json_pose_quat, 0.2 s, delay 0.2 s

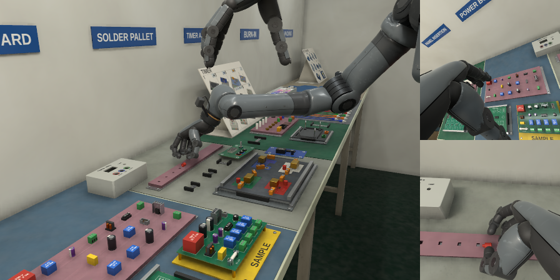R 683 -282 33, 19 47 -86, 71 -67 -21, 10, tips 17 28 107, 26 65 109, 6 44 75, -13 40 67. L 534 139 363, 0 0 -100, -100 0 0, 96, tips 17 13 122, 29 -106 123, 6 -107 125, -18 -107 121. Base. Camera 582 706 401, 2 -96 -30, -100 -2 -1
{"right": {"position": [0.683, -0.282, 0.033], "rotation": [0.191, -0.895, -0.361, -0.180], "gripper": 0.010, "thumb": [0.017, 0.028, 0.107], "index": [0.026, 0.065, 0.109], "middle": [0.006, 0.044, 0.075], "ring": [-0.013, 0.040, 0.067]}, "left": {"position": [0.534, 0.139, 0.363], "rotation": [0.000, 0.707, -0.707, 0.000], "gripper": 0.096, "thumb": [0.017, 0.013, 0.122], "index": [0.029, -0.106, 0.123], "middle": [0.006, -0.107, 0.125], "ring": [-0.018, -0.107, 0.121]}, "base": [0.000, 0.000, 0.000]}

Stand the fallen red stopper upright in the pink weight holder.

{"right": {"position": [0.682, -0.282, 0.018], "rotation": [0.190, -0.898, -0.352, -0.181], "thumb": [0.017, 0.027, 0.107], "middle": [0.006, 0.043, 0.075], "ring": [-0.013, 0.040, 0.066]}}
